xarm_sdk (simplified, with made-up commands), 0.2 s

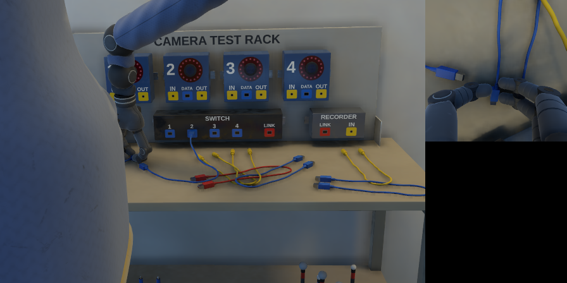R 909 -122 805, 17 -1 -99, 67 73 10, 10, tips 0 -19 159, 15 13 160, -15 16 160. Camera -501 -284 1294, 95 -5 -30, -6 -100 -3
arm.set_servo_cartesian([909.3, -121.6, 804.8, 174.0, 7.5, 136.6])
arm.set_gripper_position(58)
arm.move_thumb(0.0, -18.6, 158.8)
arm.move_index(15.2, 13.2, 160.2)
arm.move_middle(-15.2, 15.5, 160.3)

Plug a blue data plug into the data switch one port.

arm.set_servo_cartesian([909.3, -121.9, 801.3, 174.0, 7.5, 136.6])
arm.set_gripper_position(62)
arm.move_thumb(0.0, -20.8, 158.5)
arm.move_index(15.2, 8.2, 160.2)
arm.move_middle(-15.2, 16.5, 160.2)
